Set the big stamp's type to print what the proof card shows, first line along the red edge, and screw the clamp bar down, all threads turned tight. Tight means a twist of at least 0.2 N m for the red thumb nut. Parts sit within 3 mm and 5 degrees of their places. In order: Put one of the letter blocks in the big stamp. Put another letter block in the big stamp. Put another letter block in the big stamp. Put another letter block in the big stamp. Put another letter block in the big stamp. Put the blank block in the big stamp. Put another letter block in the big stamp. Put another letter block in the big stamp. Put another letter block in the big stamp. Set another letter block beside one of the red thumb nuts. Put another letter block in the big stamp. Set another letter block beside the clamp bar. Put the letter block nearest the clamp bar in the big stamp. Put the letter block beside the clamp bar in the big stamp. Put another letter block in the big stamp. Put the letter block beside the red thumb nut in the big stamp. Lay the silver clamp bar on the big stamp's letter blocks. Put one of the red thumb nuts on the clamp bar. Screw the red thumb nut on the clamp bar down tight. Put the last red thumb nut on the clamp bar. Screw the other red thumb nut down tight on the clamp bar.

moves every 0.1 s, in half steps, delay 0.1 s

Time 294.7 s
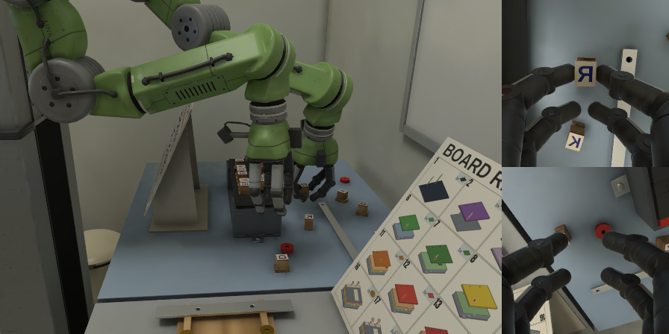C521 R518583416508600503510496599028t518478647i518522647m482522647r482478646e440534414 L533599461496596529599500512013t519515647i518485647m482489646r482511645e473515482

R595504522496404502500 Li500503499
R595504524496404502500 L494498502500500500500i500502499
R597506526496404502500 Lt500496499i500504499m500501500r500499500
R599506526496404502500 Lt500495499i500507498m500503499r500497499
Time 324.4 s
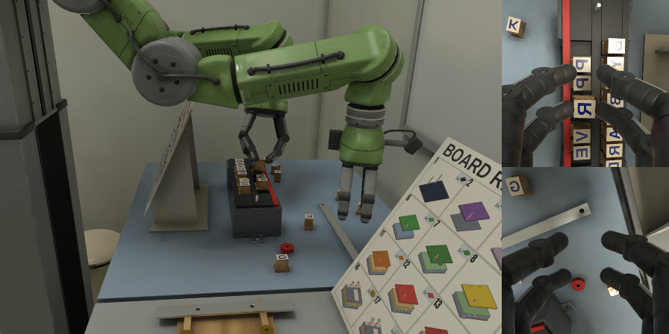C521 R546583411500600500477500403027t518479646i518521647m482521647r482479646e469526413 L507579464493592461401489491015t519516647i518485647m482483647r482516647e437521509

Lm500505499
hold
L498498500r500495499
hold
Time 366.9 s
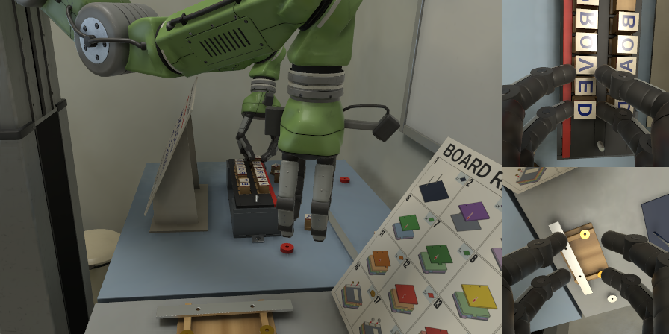C521 R519563361500600500477500403028t518478647i518521647m482522647r482478647e455514403 L505586485493592463401488489015t519515646i518484646m482484647r482516647e433526511

L494506500500500490500
L492504500500500492500
hold
L498498500500500498500r500494497
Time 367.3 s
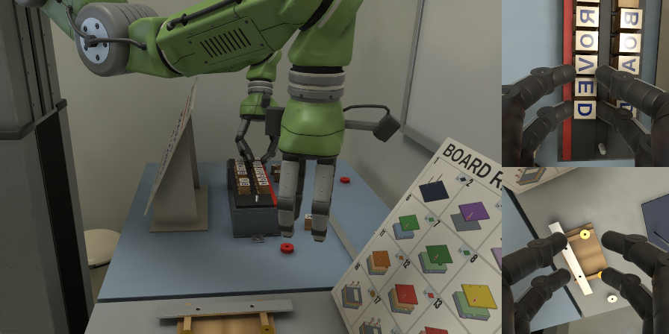C521 R519563361500600500477500403028t518478647i518521647m482522647r482478647e455514403 L505587484498593463401493489015t519515646i518484646m482484647r482516647e429527512

L498500502
hold
Lr500494498
Lt500501500i500499500r500495498
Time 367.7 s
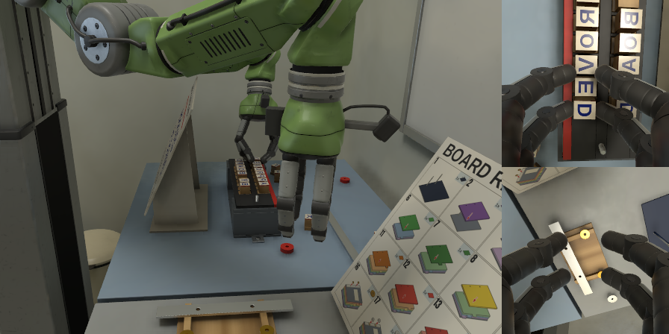C521 R519563361500600500477500403028t518478647i518521647m482522647r482478647e455514403 L505587484498593463401494489015t519515646i518484646m482484647r482516646e429527512

Lt500505500i500495500m500501497r500499498
Lr500500498
Lm500500498r500500499
Lr500501500
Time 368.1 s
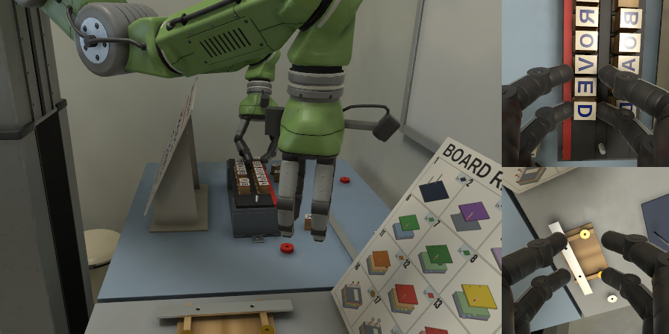C521 R519563361500600500477500403028t518478647i518521647m482522647r482478647e455514403 L505587484498593463401494489023t519520646i518480646m482483645r482517645e429527512

Lm500499500
Lm500499501r500501501
L498496500m500498501r500501501
L498490500m500498501r500502501
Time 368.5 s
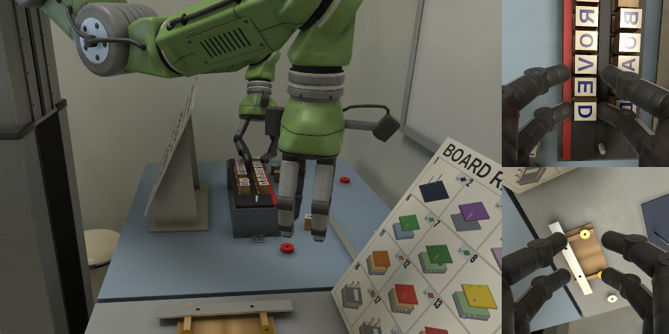C521 R519563361500600500477500403028t518478647i518521647m482522647r482478647e455514403 L505587484498593463401494489024t519520646i518479646m482482645r482518646e429527512

L498482500m500498501
L500474502
L498468502500498496500
L498464502501496488500
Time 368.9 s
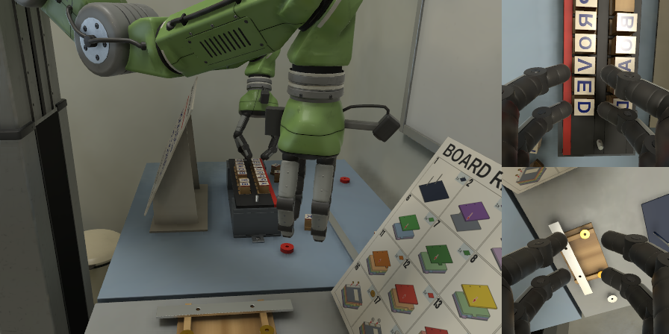C521 R519563361500600500477500403028t518478647i518521647m482522647r482478647e455514403 L505583484499593463401494489024t519520646i518479646m482480646r482520646e428525512

L496474500503496488500
L496488500
L498496500
hold
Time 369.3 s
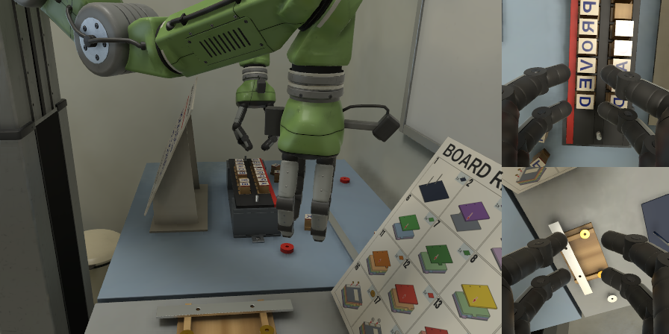C521 R518563361500600500477500403028t518478647i518521647m482522647r482478647e455514403 L505578484505593464401500486024t519520646i518479646m482480646r482520646e425525512

hold
hold
Lt500501501i500500501m500499501r500501501
Lt500509503i500491503m500491503r500510503
